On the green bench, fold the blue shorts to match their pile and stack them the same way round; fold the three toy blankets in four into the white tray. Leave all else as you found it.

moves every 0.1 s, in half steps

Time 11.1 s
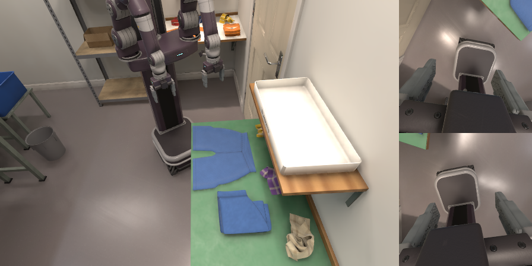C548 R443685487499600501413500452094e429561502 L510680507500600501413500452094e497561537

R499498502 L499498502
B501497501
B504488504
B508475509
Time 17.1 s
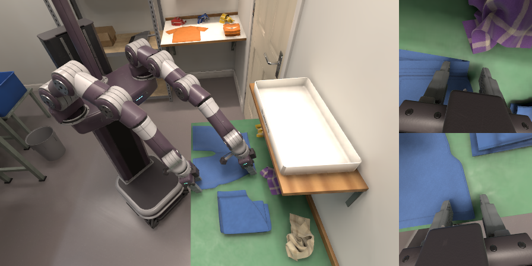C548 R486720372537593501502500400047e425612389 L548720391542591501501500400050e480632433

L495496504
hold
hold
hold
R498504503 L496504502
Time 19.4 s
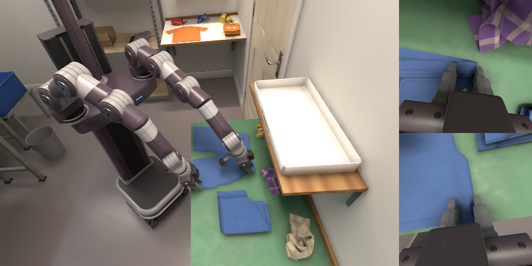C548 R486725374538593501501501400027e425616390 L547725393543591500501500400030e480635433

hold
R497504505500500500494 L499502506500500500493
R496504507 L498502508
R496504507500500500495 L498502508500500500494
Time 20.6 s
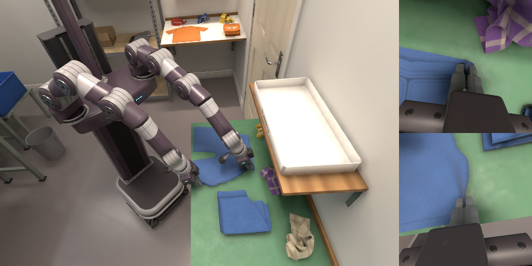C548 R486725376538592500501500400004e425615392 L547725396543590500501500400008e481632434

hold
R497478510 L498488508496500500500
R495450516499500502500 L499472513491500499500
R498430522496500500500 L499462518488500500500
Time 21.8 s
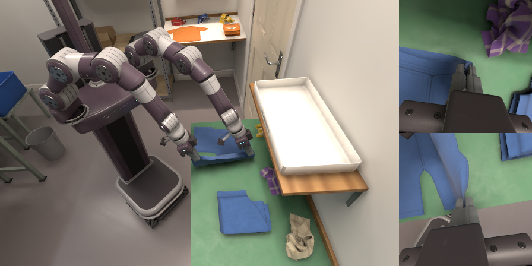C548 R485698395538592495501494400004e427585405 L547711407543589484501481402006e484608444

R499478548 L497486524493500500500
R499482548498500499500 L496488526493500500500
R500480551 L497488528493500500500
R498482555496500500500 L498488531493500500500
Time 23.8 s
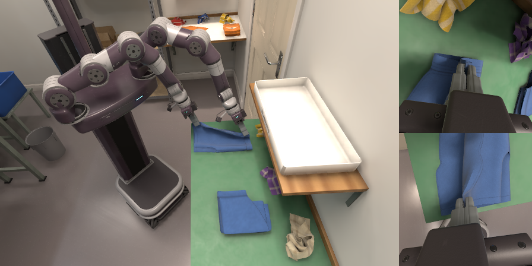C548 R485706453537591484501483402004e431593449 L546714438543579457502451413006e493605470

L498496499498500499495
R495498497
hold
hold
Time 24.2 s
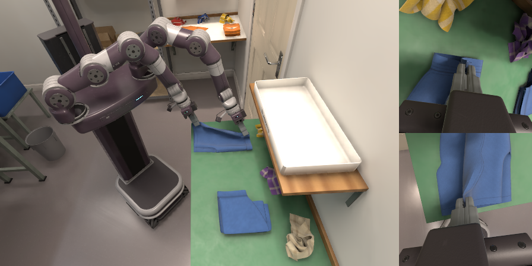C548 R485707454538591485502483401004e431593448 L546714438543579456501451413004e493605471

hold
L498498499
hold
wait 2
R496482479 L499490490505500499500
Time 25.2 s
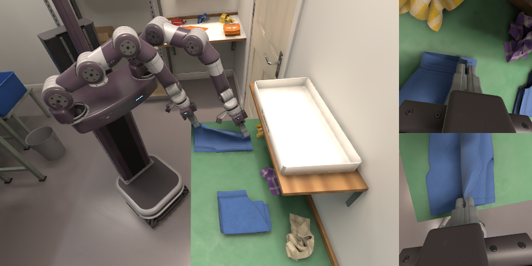C548 R485699443538592487501485401004e430585441 L547711433543582462502457410004e491601465

R497460447502500501500 L497478473509500501500
R498458445503500499500 L497476473510500499500
R496454444503500499500 L497474470510500499500
R495454441503500499500 L495472469510500499500
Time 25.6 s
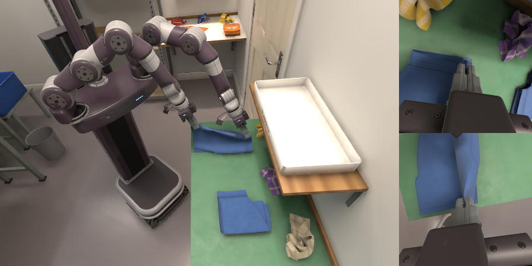C548 R485690432538592489501488401004e428577431 L547707427543584467501463407004e488598460

R495458441502500501500 L498472468509500501500
R495470441502500501500 L497482466511500502500
R497484442504500500500 L499492462512500500500
R498506441 L499508455512500500500
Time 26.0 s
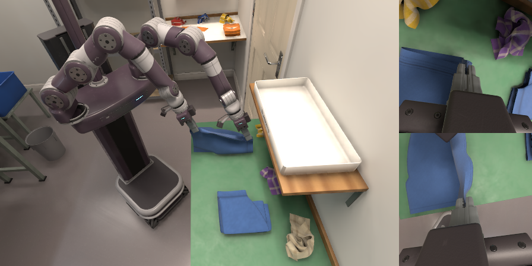C548 R485684420538592492501490400004e426572422 L547703420542587474502470405004e486596454

R497522442503500499500 L498520452512500500500
R496520463502500501500 L499516467508500498500
L498504487
hold
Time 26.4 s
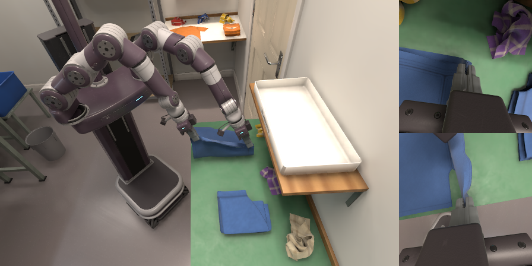C548 R485688412537593493501492400004e427574417 L547706413543588479501476403004e485601449

hold
hold
hold
L498498496
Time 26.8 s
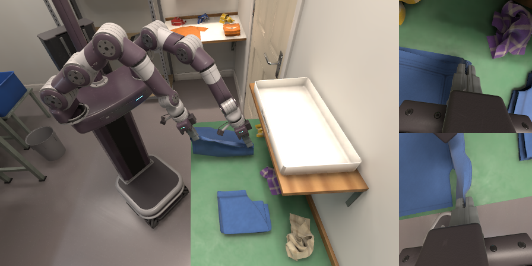C548 R485687412537592493501492400004e427574417 L547706414543588478501476403004e485601449

hold
hold
hold
hold
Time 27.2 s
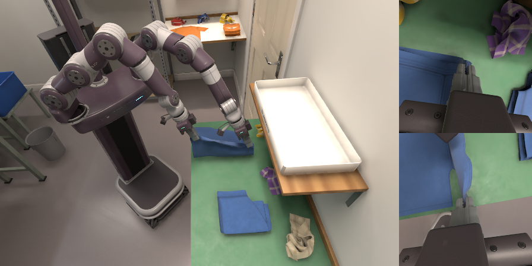C548 R485687412537593493501492400004e427574417 L547706413543588478501476403004e485601449

hold
hold
hold
hold
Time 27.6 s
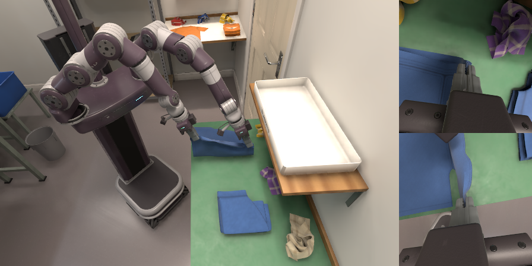C548 R485687412537593493501492400004e427574417 L547706413543588478501476403004e485601449

hold
hold
hold
hold
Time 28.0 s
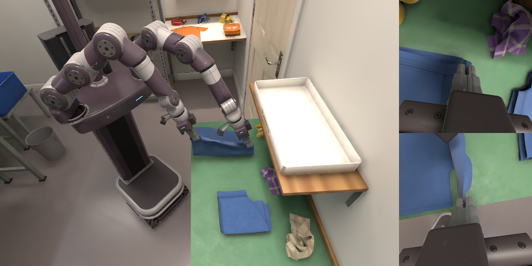C548 R485687412537593493501492400004e427574417 L547706413543588478501476403004e485601449

hold
hold
hold
hold
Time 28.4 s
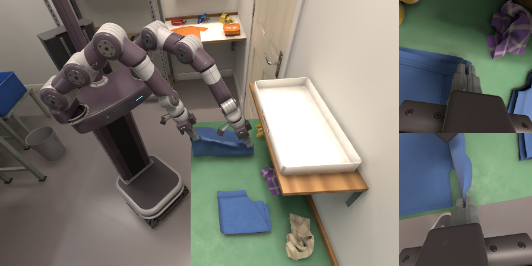C548 R485687412537593493501492400004e427574417 L547706413543588478501476403004e485601449

hold
hold
hold
R492496521498500499500 L494496518494500499500
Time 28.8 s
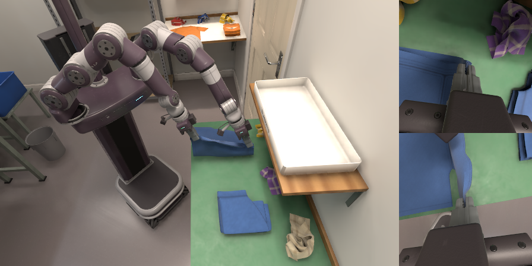C548 R485687412537593493501492400004e427574417 L547706413543588478501476403004e485601449

R489496542496500500500 L491496534487500499500
R488508551494500499500 L493500540486500501500
R493522547 L495508532488500500500
R497534540497500498500 L497514524489500498500
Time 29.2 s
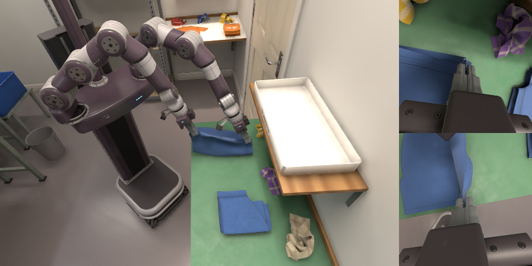C548 R484689422538592490501489401004e428575424 L546707420543585470501467406004e486600455

R496540537 L498518520489498498500
R495538539497500501500 L498516520491500499500
R496536542497500501500 L497514521491500499500
R496536542 L498514522491500499500
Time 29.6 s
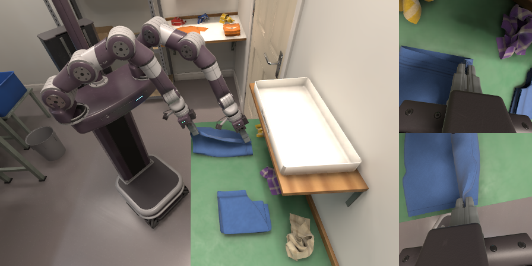C548 R484698430537592488501486401004e431582431 L546710424543583465501460408004e487603460

R496536542498500499500 L497514521491500499500
R497534540497500498500 L497514521491500499500
R495536539 L497514521491500499500
R496536542497500501500 L497516521490500501500
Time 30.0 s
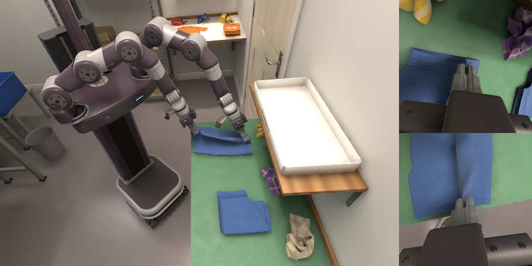C548 R484706438538592486501484401004e433590438 L546714429543580460501455411004e489606464

R498534543497498501500 L498516520490500501500
R496534542498498499500e500522519 L499516521491500499500e505524524
R497532540497500498500e503538534 L497514521491500499500
R496534542 L497514521491500499500
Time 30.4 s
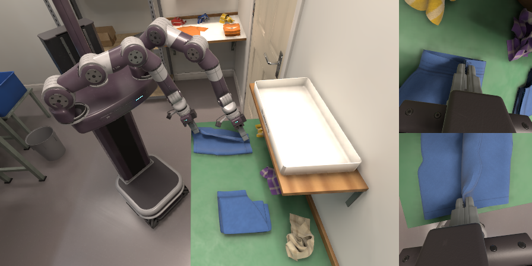C548 R484713447538591484501482402004e433598445 L545718433543578454501449414004e491610468

R497534545497500501500 L498514522491500499500
R496534542497498501500 L497516524491500499500
R495532539 L498514522491498499500
R495520525498500499500 L498508515494500499500
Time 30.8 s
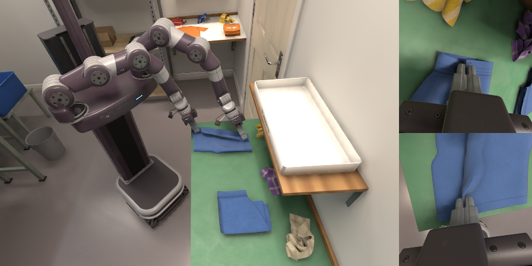C548 R484721455538591482501480402004e433606452 L545721438543575449502443418004e493614473

R495506509
hold
L499498497
R496498500500500500510 L499498497500500500510
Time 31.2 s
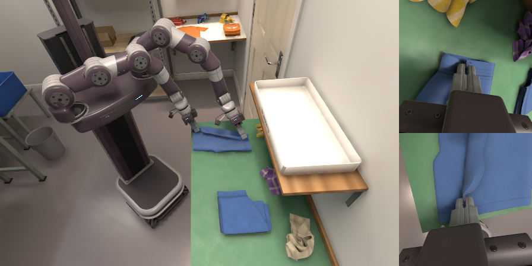C548 R484722457538591481501479402004e432608453 L545722439543574448501442418004e493615474

R496498500500500500508 L500494500500500500507
R497496501502500501510 L498492503500498500516
R497494505504500500500 L498490508
R497492512509500501507 L497490512500500500517
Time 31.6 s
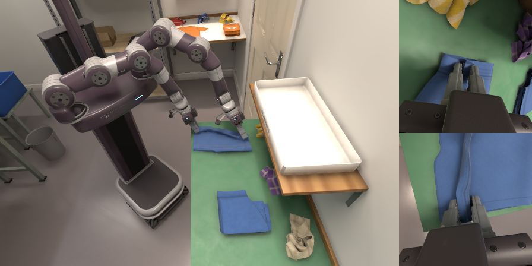C548 R484721457538591482501481402024e432607453 L546721439543574449502442418014e493614474

R497492521514500499500 L497486521
R497490528519500500505 L496484530500500500521
R496486530521500501500 L496482535
R497478528522498499504 L495480536500500500504
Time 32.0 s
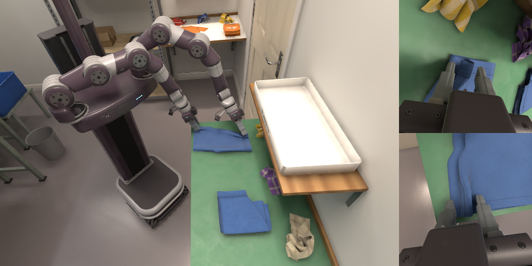C548 R484720463537592493501492400036e432605452 L545718445543574448502442418035e493611478

R500462516520496493500 L490468533
R503448502516496489500 L482460531501500498500
R521444484510494483500 L486460527508500495500
R543448470502490480503 L496468526516500493504
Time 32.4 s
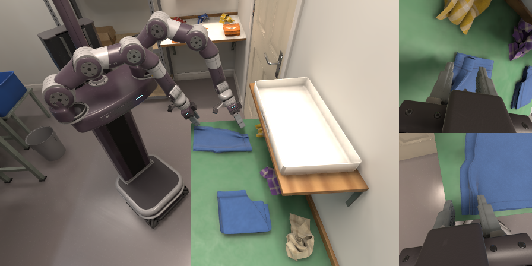C548 R485712465543590504503503400040e429598448 L543712451544574449501443418039e492603483

R561450460499488478500 L504476528522498490500
R570452456496486479500 L508482530525498489500
R569452450495488481500 L502482532527500493500
R565450445495490481505 L495480532528502496504
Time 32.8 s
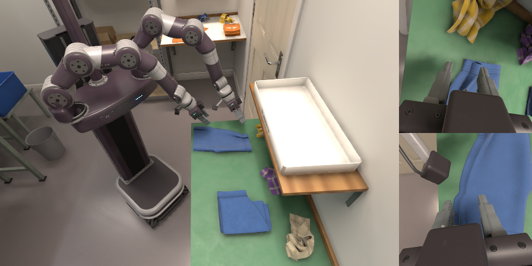C548 R501701455556582508513501401043e428597438 L544707458549579463498459409043e488598482

R559450440494496483500 L486480531531502499500
R551452433495502485500 L477480531531504502500
R545460424496506491500 L464478530533508508500
R534464420498506496505 L453478528531510511505
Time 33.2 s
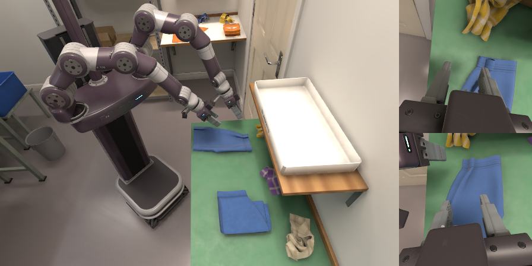C548 R511692444563577507514497401048e429596430 L541704464548585477495477403047e482592480

R517474420498504503500 L443476522528514516500
R502482422497502512503 L433474516525516520503
R486492429495496520500 L426472512522518522500
R471502439494490526500 L423474505518518525500
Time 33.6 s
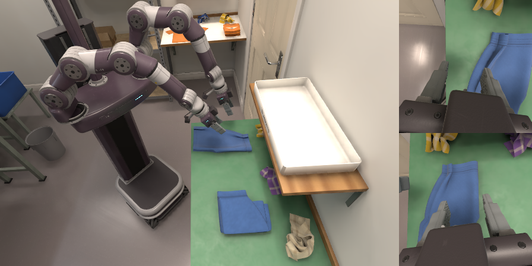C548 R515688428559580504513496401056e432591421 L529699468536593490487495401055e477581479

R459506452494484529500 L425476502515516523500
R451508464495482527503 L431480499509516520504
R449506477495478527500 L437480497506514517500
R450508487496476526500 L444482497504512516500
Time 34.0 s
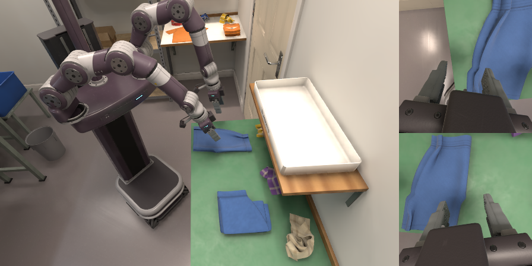C548 R506689418540592508528496404059e433588415 L514693469520598495474501403059e480571476

R454506491498478522500 L453486498502510515500
R459504494498480520500 L460488497502510513500
R469502498500482516500e509494493 L464494497502506508500
R481500500499490509500 L478498498501504505500
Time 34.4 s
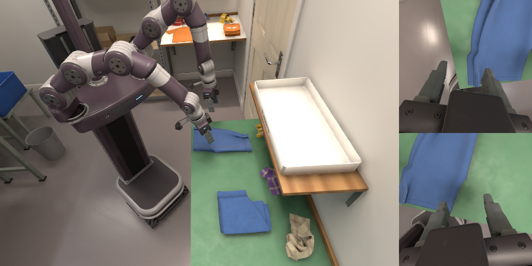C548 R498690417525596511542500409059e433586413 L506691468511599496468500405059e483565474

L488500500
hold
R498498499
hold
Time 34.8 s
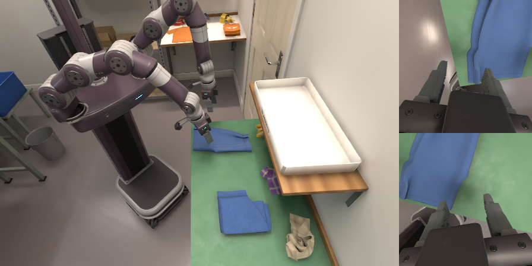C548 R497690417523597511543500410059e433586413 L505691468510599497467500406059e484565474

hold
hold
hold
R495496501
L496496500
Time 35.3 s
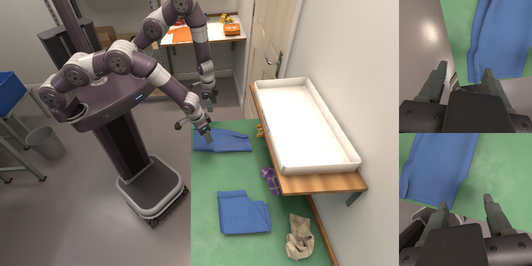C548 R497690417523597511543500410059e433586413 L505691468510599497467500406059e484565474

hold
hold
L497500501
hold
B502498504
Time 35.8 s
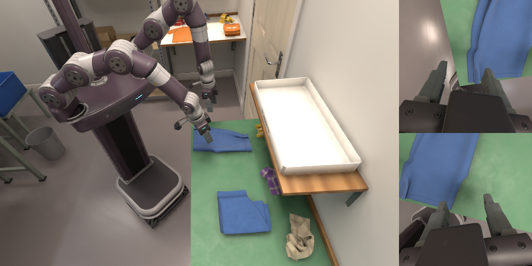C548 R497690417523597511543500410059e433586413 L505691468510599497467500406059e484565474

B506495514
B511490526
B517485537
B522480548
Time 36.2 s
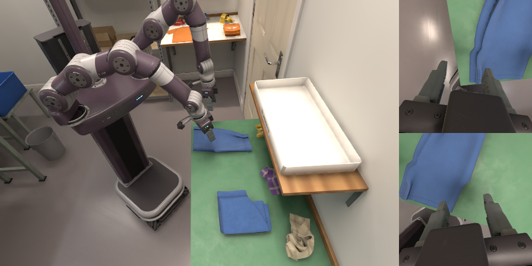C548 R499690419523597512548500412059e437586411 L505691471510599497472500404059e483565475

B527477557
B531475565
B534472572
B536470577
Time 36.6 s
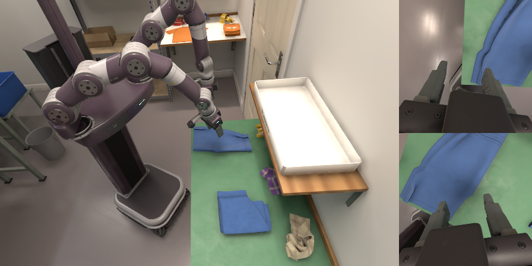C548 R509690425520597517564500423059e449586406 L504691477511599499492500400059e482565477

B537469580
B539469582
B539469582
B538470580
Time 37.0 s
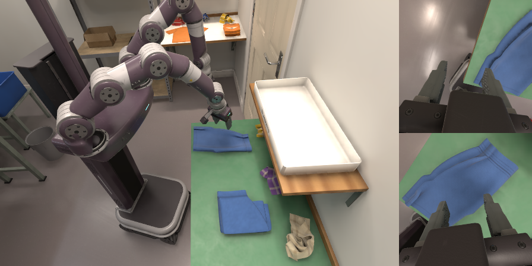C548 R517690434516597520578500438059e464586403 L502691484511599501512500401059e480565480

B536471576
B533473570
B529476562
B525479554
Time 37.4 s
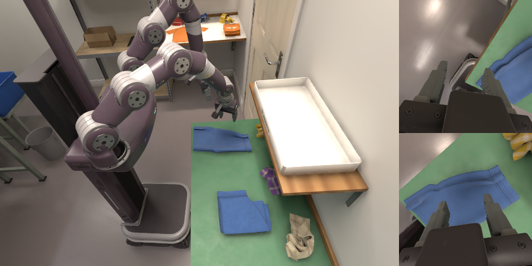C548 R524690447511597524591500458059e477586404 L498691492510599504535500406059e478565483

B520483544
B515487533
B509491521
B504496510
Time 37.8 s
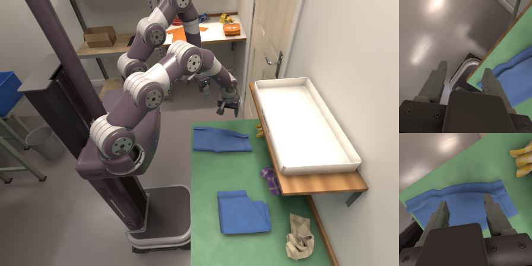C548 R526690453508597525595500468059e484586405 L496691495509599505544500410059e476565483

hold
hold
hold
hold
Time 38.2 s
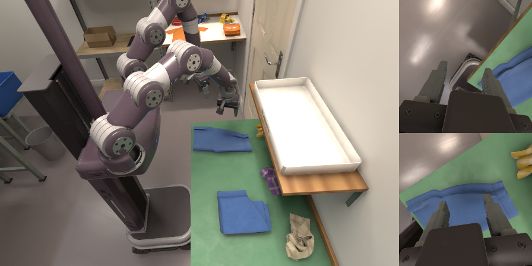C548 R526690453508597524595500468059e484586405 L495691495510599505545500411059e476565483

hold
hold
hold
hold
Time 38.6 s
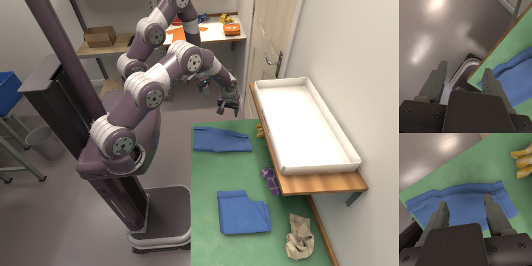C548 R526690453508597525595500468059e484586405 L495691495509599505545500411059e476565483

R500528484500492496500
R503558472502484489497
R507572465501480487500
R508566467499480486500
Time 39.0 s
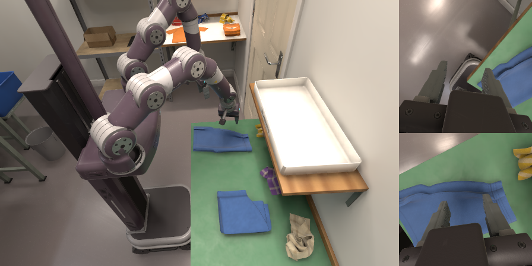C548 R527702448512596526598494479056e487591405 L495691495509599505545500411059e476565483

R509558468499480486500
R512552472500480488500
R517546475501482494500
R523542477502486501497
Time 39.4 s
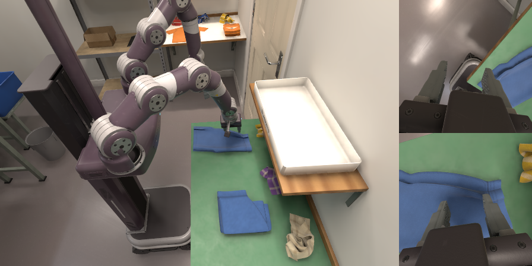C548 R531713443513595528599488492056e490600403 L495691495509599505545500411059e476565483

R538538479501488505500
R552534479500490507500
R563530479501490510500
R566522483501492510500
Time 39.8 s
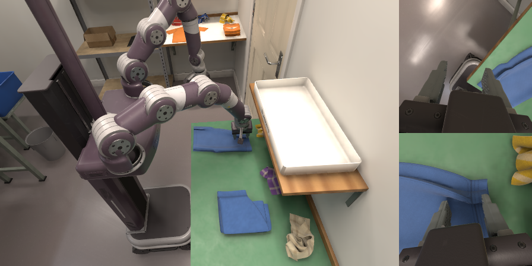C548 R540720440506595529600494499053e497613398 L495691495509599505545500411059e476565483

R545512487500494504500
R516502493500498500500
hold
hold
